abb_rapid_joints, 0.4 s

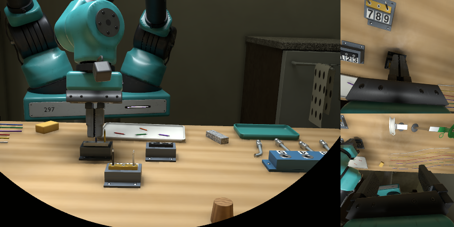R joints -8 27 82 -21 75 14, 643 -309 1145, 0 0 -100, 0 -100 0, 94. L joints -27 57 91 -44 33 52, 705 -60 874, 26 -4 -96, -16 -99 0, 2. Camera 1346 -107 1067, -93 27 -24, 27 96 3
T_ROB_R: MoveAbsJ [-7.7,26.9,82.3,-20.6,74.6,13.9], vmax, fine, tool0;
T_ROB_R: g_MoveTo 94.0;
T_ROB_L: MoveAbsJ [-26.7,56.9,91.2,-43.6,33.3,52.1], vmax, fine, tool0;
T_ROB_L: g_MoveTo 1.9;

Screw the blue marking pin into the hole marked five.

T_ROB_L: MoveAbsJ [-26.0,57.0,87.5,-26.4,32.5,4.9], vmax, fine, tool0;
T_ROB_L: g_MoveTo 0.0;
